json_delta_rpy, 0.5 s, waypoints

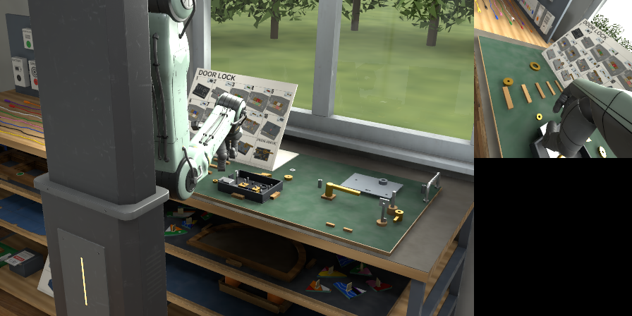R 514 156 66, -1 1 -100, 82 57 -1, 10, tips 23 35 128, 24 77 130, 8 52 89, -13 49 79. Base. Camera -800 -758 735, 78 51 -37, 55 -83 1

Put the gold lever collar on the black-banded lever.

{"arm": {"position": {"x": 0.9, "y": 20.8, "z": -31.0}, "rotation": {"roll": -0.5, "pitch": -1.1, "yaw": -12.0}, "grip": 0.11, "thumb": {"thumb_x": 0.0, "thumb_y": -0.9, "thumb_z": 1.1}, "index": {"index_x": 0.1, "index_y": 1.8, "index_z": 1.0}, "middle": {"middle_x": -0.1, "middle_y": 0.1, "middle_z": 0.2}, "ring": {"ring_x": 0.0, "ring_y": -0.1, "ring_z": 0.7}}}
